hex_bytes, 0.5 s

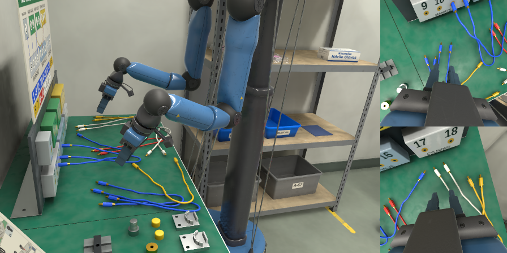R -370 511 1335, -43 90 -8, -18 0 98, 28. L -169 474 833, -45 88 14, 29 0 96, 24. Base. Camera 613, 3 39 92, 100 -7 0

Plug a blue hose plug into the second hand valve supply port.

90F5B89875FA7F2C15A8D64E7886CB7367E6982BE1800800800
